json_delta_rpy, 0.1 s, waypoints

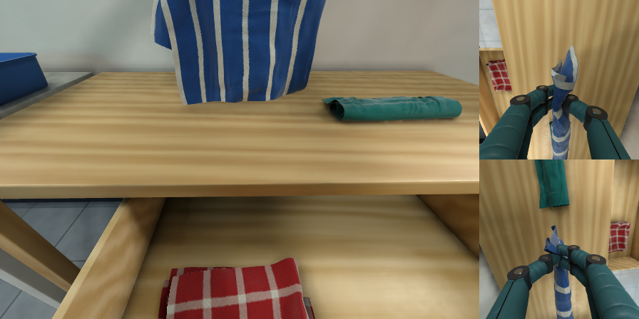R 614 -124 1036, -1 0 -100, -100 6 1, 0, tips 0 -6 145, 12 3 146, -12 5 146. L 614 99 1034, 0 -4 -100, 100 -4 0, 0, tips 0 5 147, 12 -6 147, -12 -7 148. Base. Head 0 38. Camera 188 0 971, 79 0 -61, 0 -100 0

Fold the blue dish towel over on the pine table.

{"right": {"position": {"x": 0.5, "y": 0.7, "z": -2.7}, "rotation": {"roll": 0.0, "pitch": -0.1, "yaw": 1.4}, "thumb": {"thumb_x": 0.0, "thumb_y": 15.3, "thumb_z": -7.9}, "index": {"index_x": 0.0, "index_y": -11.3, "index_z": -6.7}, "middle": {"middle_x": 0.0, "middle_y": -11.8, "middle_z": -5.4}}, "left": {"position": {"x": 0.8, "y": 1.1, "z": 0.9}, "rotation": {"roll": 1.3, "pitch": -0.3, "yaw": 0.2}, "grip": 0.01, "thumb": {"thumb_x": 0.0, "thumb_y": -21.9, "thumb_z": -11.9}, "index": {"index_x": 0.0, "index_y": 15.1, "index_z": -7.7}, "middle": {"middle_x": 0.0, "middle_y": 19.0, "middle_z": -9.8}}, "base": {"forward": -0.4, "left": -0.2, "turn_left": 0.0}, "head": {"pan": -0.2, "tilt": -0.6}}
